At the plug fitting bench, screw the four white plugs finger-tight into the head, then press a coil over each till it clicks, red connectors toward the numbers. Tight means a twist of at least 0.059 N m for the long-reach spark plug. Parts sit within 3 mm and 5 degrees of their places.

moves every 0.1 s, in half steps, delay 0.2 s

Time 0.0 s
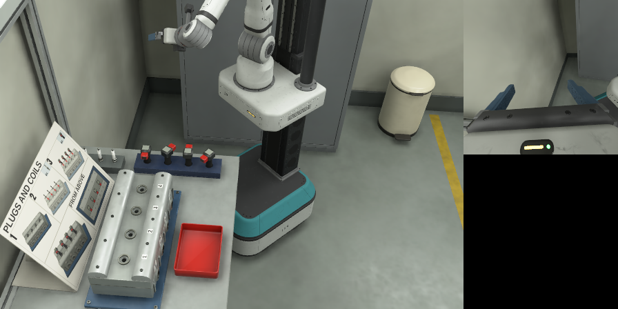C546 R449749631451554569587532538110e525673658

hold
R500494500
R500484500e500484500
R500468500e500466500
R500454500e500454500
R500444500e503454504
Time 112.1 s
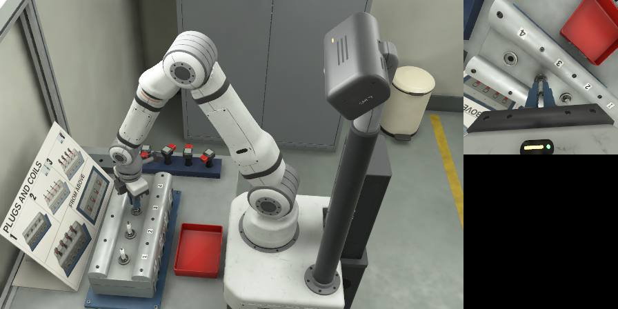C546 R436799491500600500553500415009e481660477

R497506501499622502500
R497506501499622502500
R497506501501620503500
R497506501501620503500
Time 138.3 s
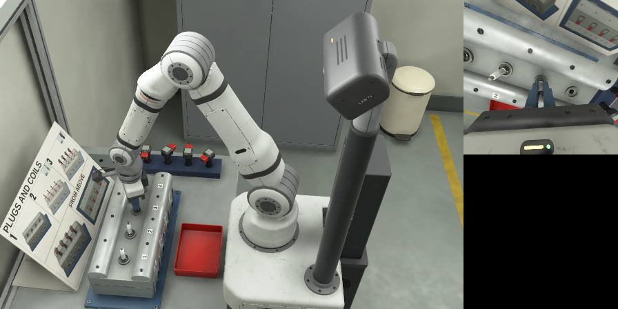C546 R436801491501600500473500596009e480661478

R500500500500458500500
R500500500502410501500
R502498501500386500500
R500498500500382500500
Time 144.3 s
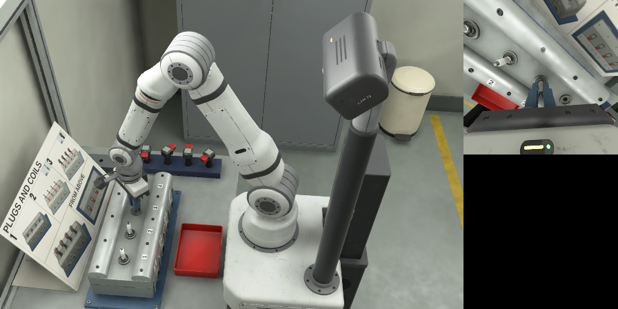C546 R436801491501600500444500583009e480661478

R500492500500574500500
R500492500500532500500
hold
hold
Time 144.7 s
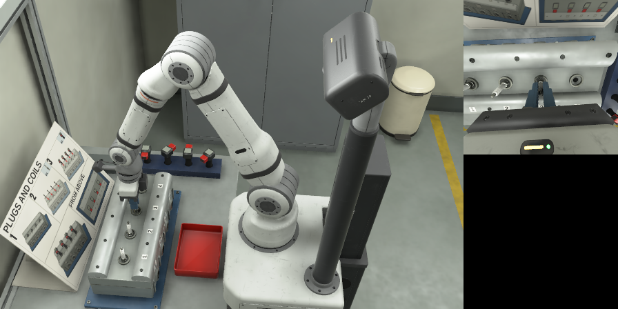C546 R436800491500600500504500600009e480661478

R501494498500500500514
R501494498500500500511
R503494499
hold
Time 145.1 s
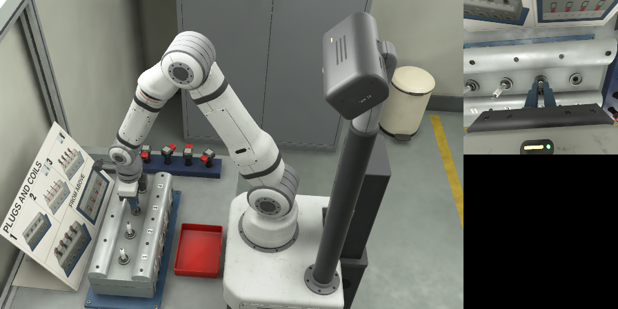C546 R435800491500600500505500600015e480661478

hold
hold
hold
R500500500
hold
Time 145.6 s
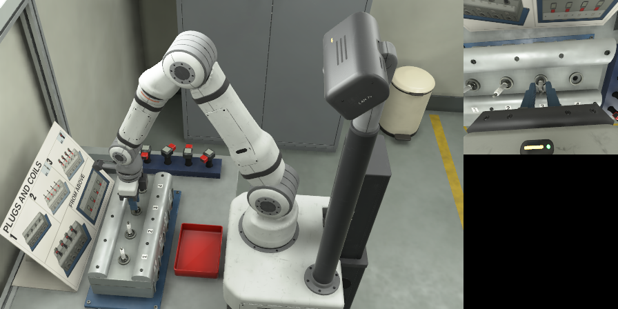C546 R436799491500600500505500600020e481660477

R500500500
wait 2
R500478500500500500506
R499452502
R493426510501500503500
R484418523502498505500
R453442559505492516500
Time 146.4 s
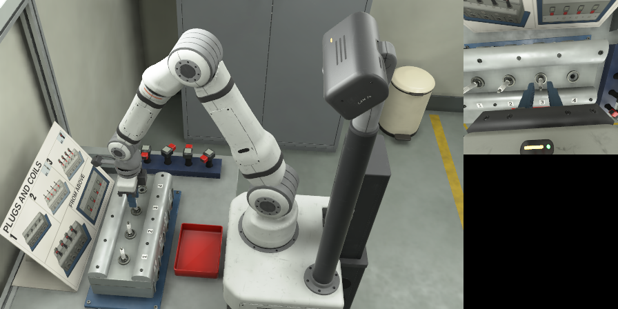C546 R436794491500600500505500600026e484658476

R427474593510488529500
R413500617517486538500
R412506624524484541500
R419512623529480532500
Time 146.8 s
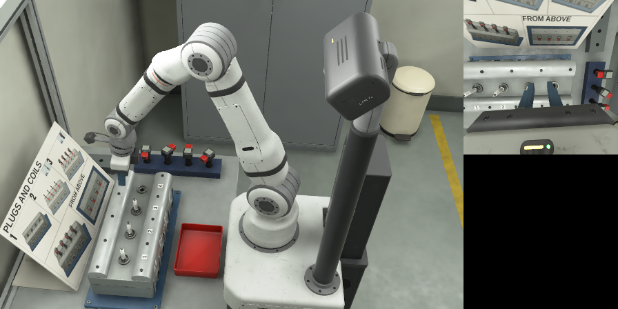C546 R425784504486599504500496600026e491655478

R425518624528480521500
R430528626522480509500
R438536625519480503500
R444546622511478501500
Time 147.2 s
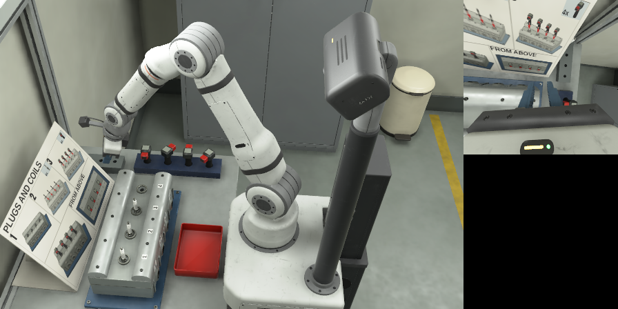C546 R409787529466593517489478597026e484661488

R447554612502478501500
R448556590487478505500
R445552566475478510500
R439546550467478517500
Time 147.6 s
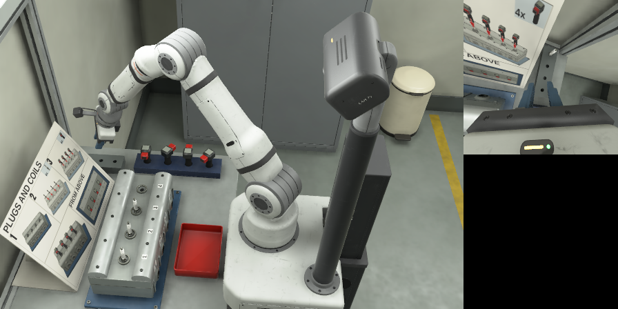C546 R397796552463592516475474593026e473674502

R427546544462476522500
R416550539462478523500
R425548525471482519500
R445542511483490512500
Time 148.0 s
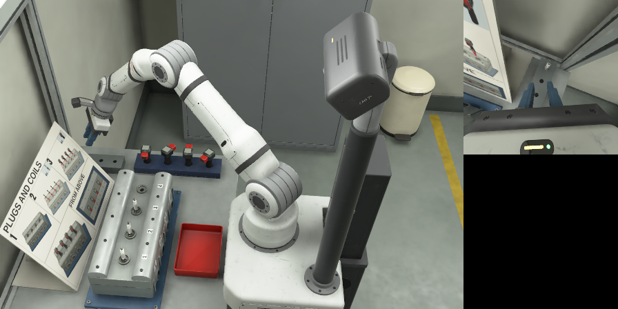C546 R384805562453588488462492592026e467693518

R470524501
hold
R497502501499500502500
R500500500
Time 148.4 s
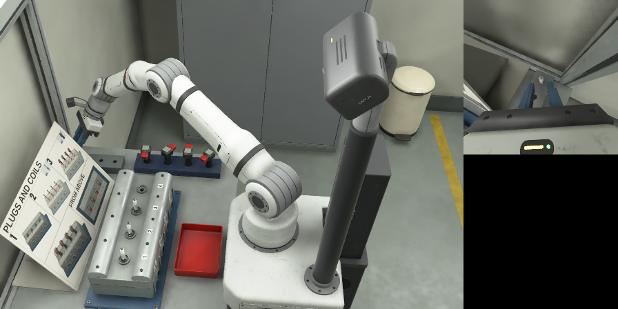C546 R374812565449582476457500590026e462712526

hold
hold
R487516496
R476534490
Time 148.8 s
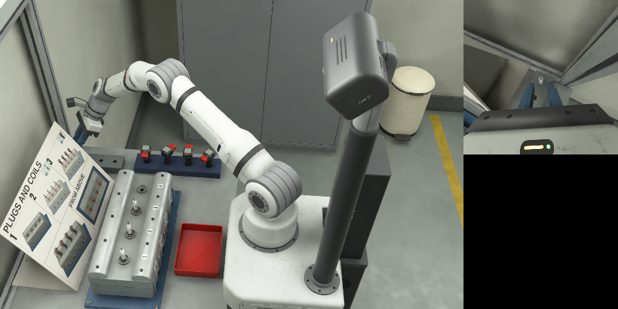C546 R374812565448582475457500590026e461712527

R469546487
R473538487
R486522493
R495508497
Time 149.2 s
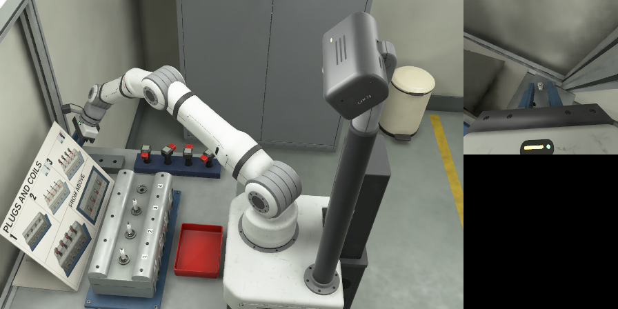C546 R369819563448582475456500590026e459718526

hold
R500500500500500500474
hold
hold
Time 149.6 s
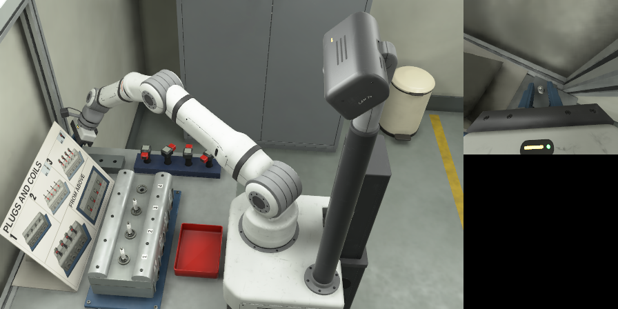C546 R368821562448582475457500590026e457721526

hold
hold
hold
hold
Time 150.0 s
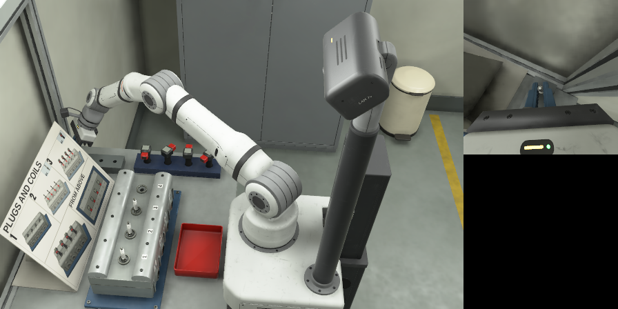C546 R368821562448582475457500590009e457721526

hold
R500478500
R500458500
R502440501
R507440499
R530438497502498501500
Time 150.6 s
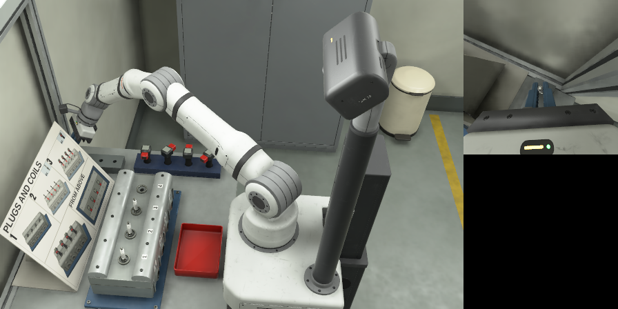C546 R368816562448582475457500590009e458718526

R557440493502494501500
R588440481503490499500
R603440464501484498500
R607438451499482497500
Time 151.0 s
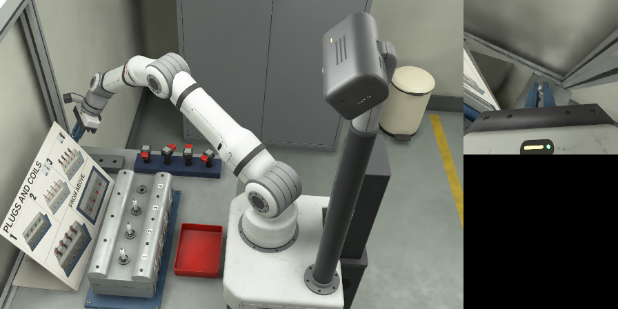C546 R376804561448582475455498589009e462706524

R606436443499478497500
R602438434497478496500
R599444426497476496500
R599458418497476496500
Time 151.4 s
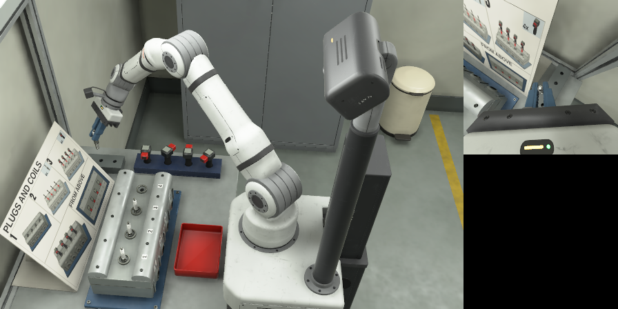C546 R397791552452582470444498583009e474686519

R600470411497476496500
R599484409496478498500
R599496409496478498500
R595508413497482501500
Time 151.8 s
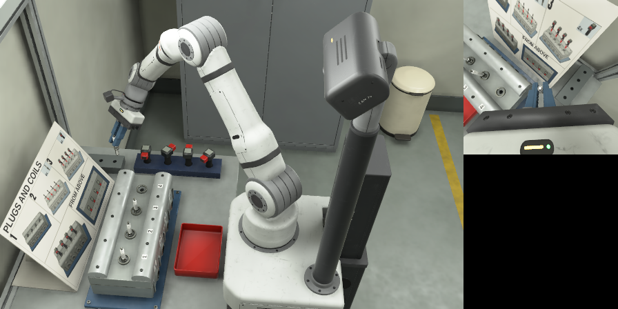C546 R417783535459583462432500573009e485671511

R587516420499486502500
R567522437500490500500
R548522457500492500500
R523516480
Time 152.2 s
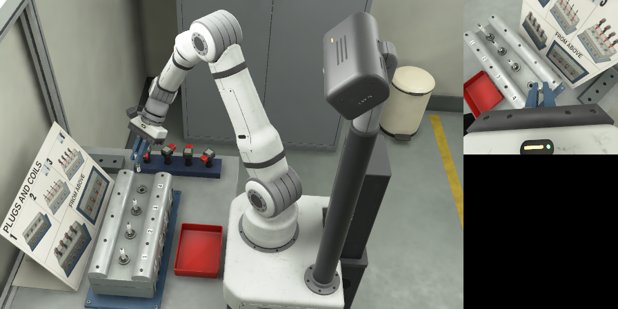C546 R435785519462582457424499565009e494662503

R508508493
hold
R500502500
hold
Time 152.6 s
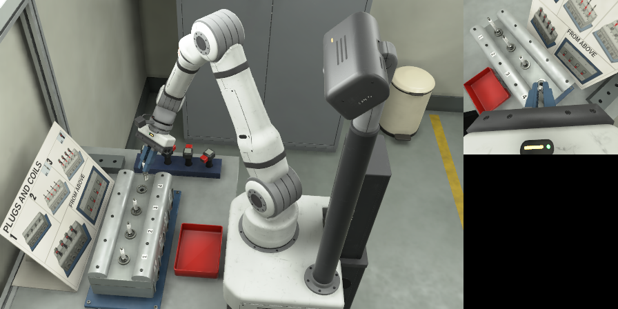C546 R440788515463582456423500563009e495661503

hold
hold
R489506486
R481516475
R479524474
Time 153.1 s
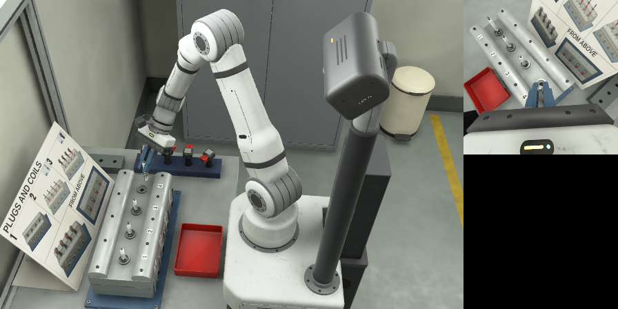C546 R440788515463582456423500563009e495662503

R486528484
R495526493
R499524497
R501524498
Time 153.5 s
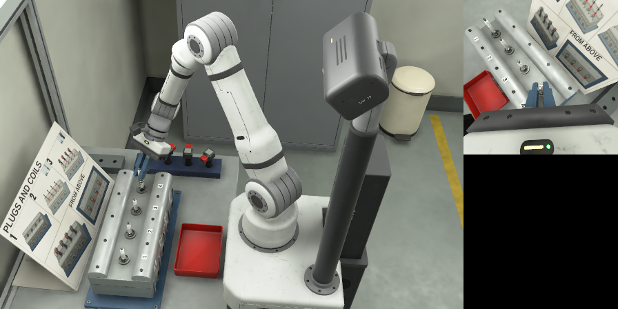C546 R436792510464582456423500563009e491664503

R500524500
R500524500
R500522500
R500514500
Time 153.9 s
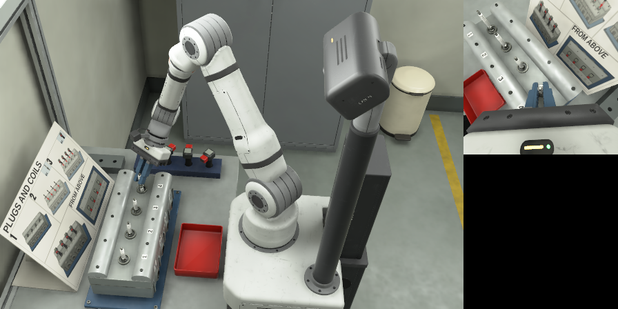C546 R436797510464582456423500563009e488666505

hold
hold
R499508497502500501515
hold
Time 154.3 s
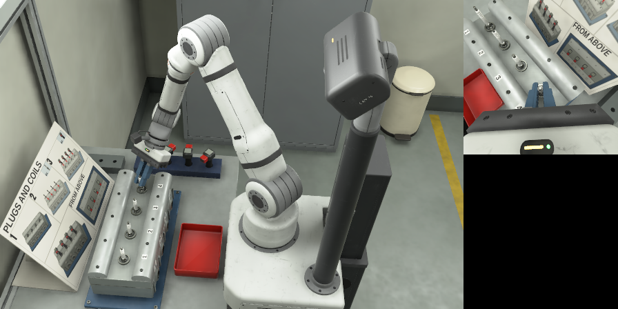C546 R436799510463582455423500563009e487668507

hold
hold
hold
hold
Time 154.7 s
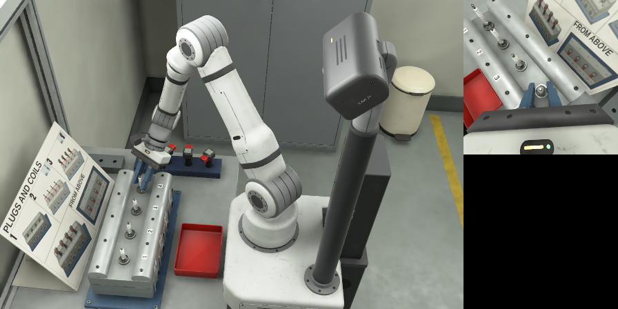C546 R436800510463582456423499563024e486668507

hold
R502498501511482492500
R504498502521462484500
R503498504538440478500
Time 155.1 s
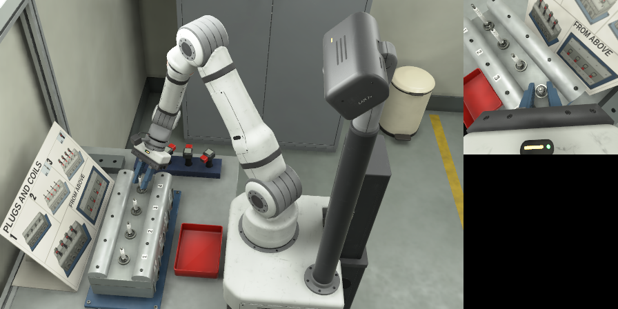C546 R436800510464582456422499563024e486668507

R506500505551424478500
R505496507556414486500
R502496505553408493500
R502496505542404501500
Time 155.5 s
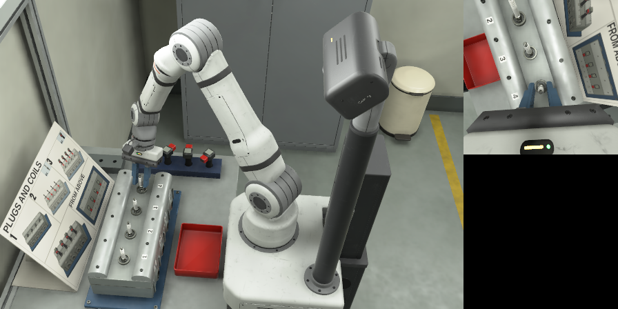C546 R437800511493596472403499523024e483666499

R500498504533400505500
R501498503519398507500
R500498500509394504500
R501500503504394502500
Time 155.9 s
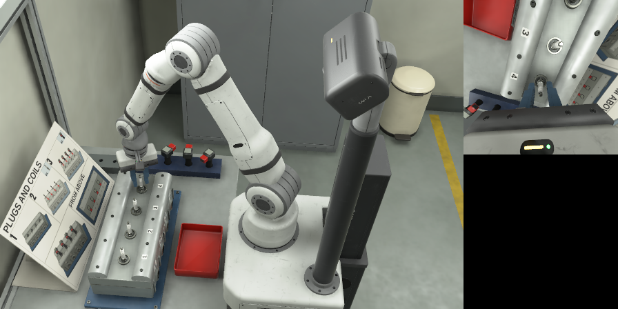C546 R437800512501600498410500456024e482663490

R502502501501394498500
R500500500501394498500
R500500500500394500500
R500500500500394500500
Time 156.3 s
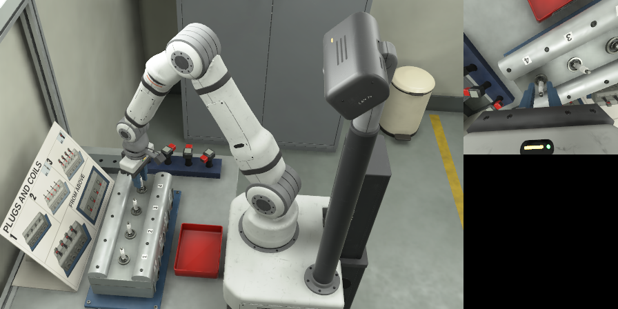C546 R437799512500600500464500407024e482662488

R501500498500394500500
R500500500500394500500
R500500500500394500500
R502498501501394498500
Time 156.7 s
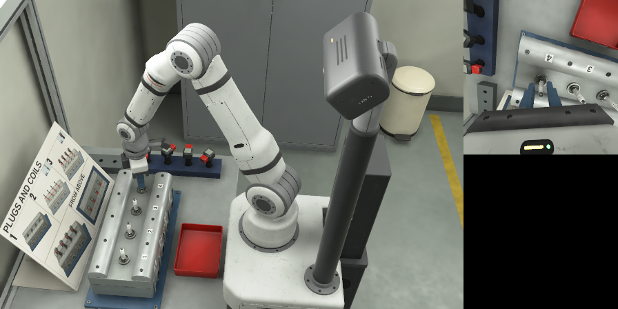C546 R437800512500600500536500407024e482662488

R500498500503394499500
R500500500502394501500
R500500500500394500500
R500500500500392500500
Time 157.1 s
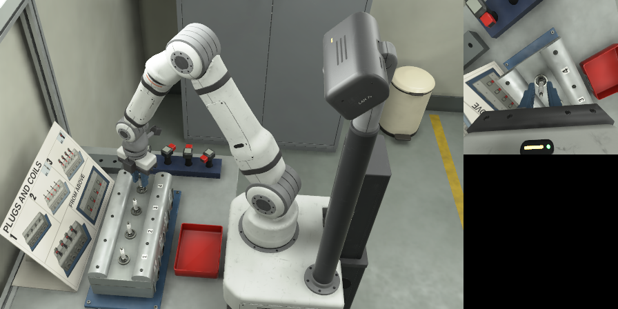C546 R437799512500600500590500455024e482662488

R500500500500392500500
R501500498500394500500
R502500501501400498500
R500500500500416500500
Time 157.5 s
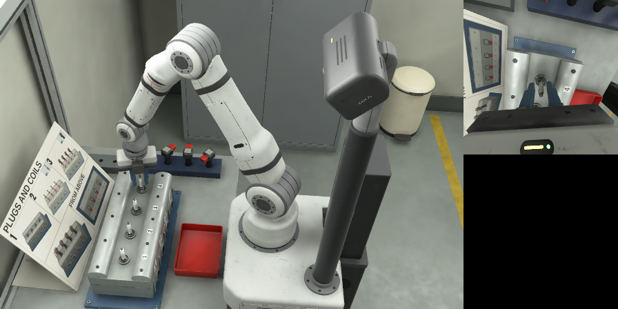C546 R437799512500600500596500528024e482662488

R500500500500436500500
R500498500500464500500
R500498500500484500500
hold
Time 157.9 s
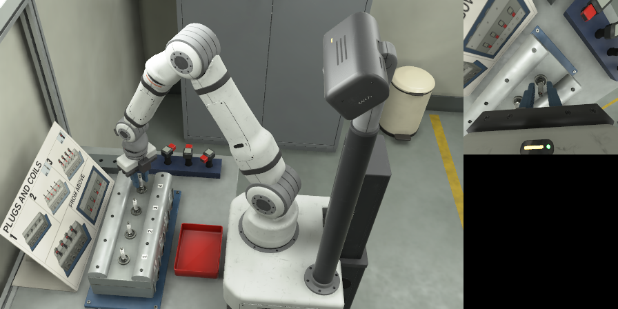C546 R437799512500600500566500575024e482663488

hold
hold
R501500498
R501500498500500500476
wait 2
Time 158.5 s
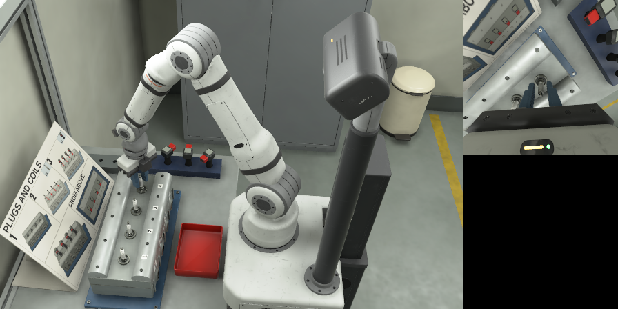C546 R437799512500600500565500576024e482662488

hold
hold
hold
hold
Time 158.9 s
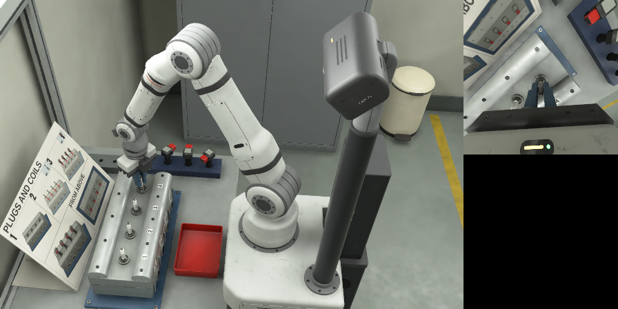C546 R437799512500600500565500576010e482662488

R500504500
hold
R500506500
hold
hold
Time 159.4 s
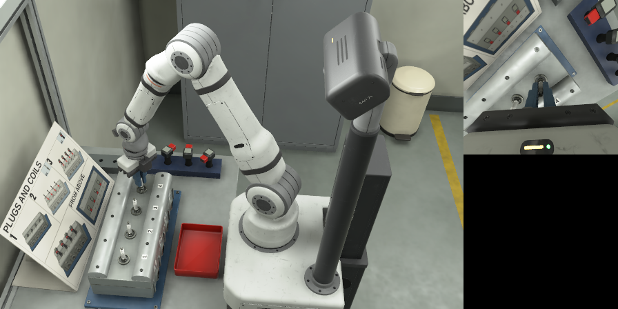C546 R437799512500600500565500576009e482662488

R500506500500546500500
R500506500500592500500
R500506500500618500500
R500506500500620500500
R500506500500622500500
